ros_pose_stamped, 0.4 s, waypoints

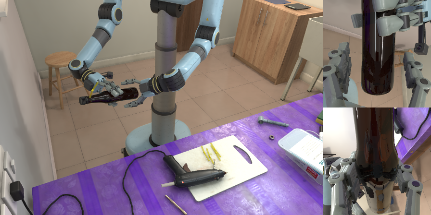R 509 59 950, 13 96 -25, 14 -27 -95, 47. L 451 61 939, 20 -85 -48, -42 -52 75, 78. Camera 1115 600 1527, -69 -38 -61, -50 87 2
right_pose: {position: {x: 0.5090, y: 0.0590, z: 0.9502}, orientation: {x: -0.790, y: -0.014, z: -0.095, w: 0.605}}
right_gripper: {position: 0.0468}
left_pose: {position: {x: 0.4515, y: 0.0611, z: 0.9388}, orientation: {x: 0.848, y: -0.139, z: 0.197, w: 0.472}}
left_gripper: {position: 0.0782}

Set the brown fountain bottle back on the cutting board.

right_pose: {position: {x: 0.5091, y: 0.0588, z: 0.9502}, orientation: {x: -0.790, y: -0.015, z: -0.095, w: 0.606}}
right_gripper: {position: 0.0420}
left_pose: {position: {x: 0.4525, y: 0.0582, z: 0.9376}, orientation: {x: 0.850, y: -0.142, z: 0.194, w: 0.469}}
left_gripper: {position: 0.0452}
